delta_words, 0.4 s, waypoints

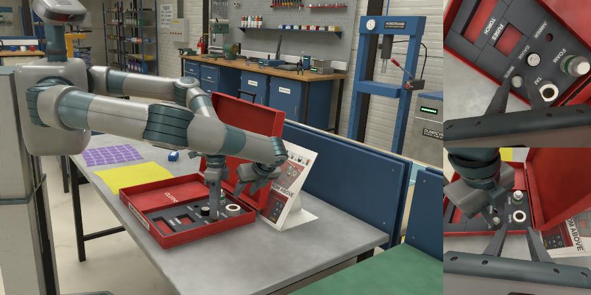R 86 540 1192, -25 75 61, 92 0 38, 47. L -10 624 1222, 0 100 0, 22 0 98, 39. Base. Camera 1513, 1 31 95, 100 -2 0

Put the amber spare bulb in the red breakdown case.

R right 0 tipaway 0 L left 23 up 77 away 51 ccw 1 tipleft 2 open 11 B500500500
